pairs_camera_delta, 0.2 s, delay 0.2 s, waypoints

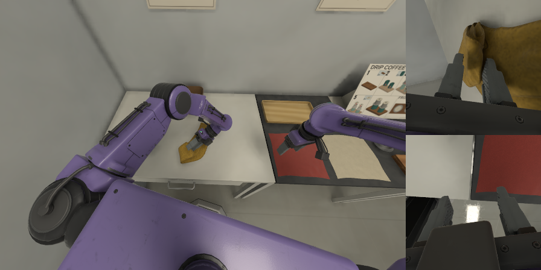R 360 60 569, 0 53 85, 97 -19 12, 64. L -61 66 709, -74 61 28, 50 23 84, 29. Base. Head 17 58. Camera 1474, 0 -53 -85

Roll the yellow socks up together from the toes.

R: position x=-1 y=+0 z=+0 rotation rx=+0.1 ry=+0.2 rz=+0.1 | L: position x=+23 y=-26 z=-17 rotation rx=+3.2 ry=+5.5 rz=-3.4 | base forward=+0 left=+0 turn_left=+0.0 | head pan=-0.1 tilt=+0.0
